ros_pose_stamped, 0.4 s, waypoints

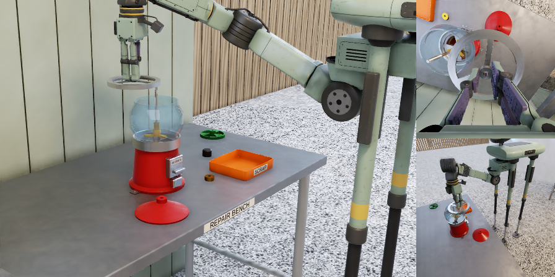R 690 346 366, 0 0 -100, -34 94 0, 22. Base. Camera -368 1381 645, 58 -76 -30, -79 -62 2
pose: {position: {x: 0.6900, y: 0.3458, z: 0.3661}, orientation: {x: 0.174, y: -0.985, z: 0.001, w: 0.001}}
gripper: {position: 0.0216}
base: {forward: 0.0000, left: 0.0000, turn_left: 0.000}

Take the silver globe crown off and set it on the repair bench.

pose: {position: {x: 0.6664, y: 0.4450, z: 0.2374}, orientation: {x: 0.304, y: -0.953, z: 0.000, w: 0.000}}
gripper: {position: 0.0012}
base: {forward: -0.0001, left: -0.0001, turn_left: 0.000}
